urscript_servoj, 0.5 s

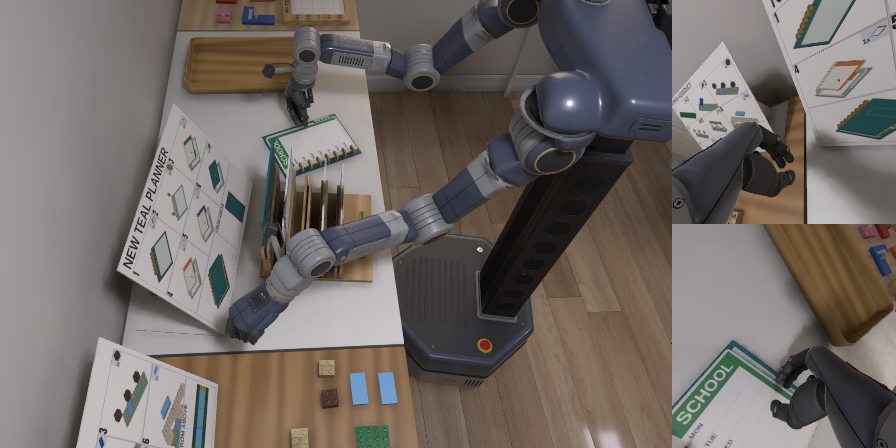R joints 8 41 -20 61 7 -96 65, 564 -173 38, -27 42 -87, 50 -71 -49, 23, tips 15 27 124, 24 65 125, 7 65 125, -10 40 66, -21 40 59. L joints 9 35 29 77 -15 -67 -2, 567 468 96, 5 3 -100, -80 -60 -6, 8, tips 15 -36 125, 23 -58 126, 6 -58 125, -10 -40 66, -22 -39 59. Torso joints 582. Base. Camera 393 879 1075, 3 -57 -82, -99 -11 4
servoj([0.1343, 0.7162, -0.3453, 1.0673, 0.1175, -1.6742, 1.1266]) # right
rq_move(193) # right
set_thumb([0.015, 0.027, 0.124]) # right
set_index([0.024, 0.065, 0.125]) # right
set_middle([0.007, 0.065, 0.125]) # right
set_ring([-0.010, 0.040, 0.066]) # right
set_little([-0.021, 0.040, 0.059]) # right
servoj([0.1604, 0.6191, 0.5035, 1.3365, -0.2703, -1.1756, -0.0348]) # left
rq_move(234) # left
set_thumb([0.015, -0.036, 0.125]) # left
set_index([0.023, -0.058, 0.126]) # left
set_middle([0.006, -0.058, 0.125]) # left
set_ring([-0.010, -0.040, 0.066]) # left
set_little([-0.022, -0.039, 0.059]) # left
set_torso([0.582])
set_base([0.000, 0.000, 0.0000])

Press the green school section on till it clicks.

servoj([0.0533, 0.6684, -0.3131, 1.1312, 0.1702, -1.7651, 1.2249]) # right
rq_move(223) # right
set_thumb([0.016, 0.036, 0.123]) # right
set_index([0.023, 0.059, 0.125]) # right
set_middle([0.006, 0.060, 0.124]) # right
set_ring([-0.010, 0.040, 0.065]) # right
set_thumb([0.014, -0.035, 0.124]) # left
set_index([0.023, -0.059, 0.126]) # left
set_base([0.000, 0.000, -0.0002])
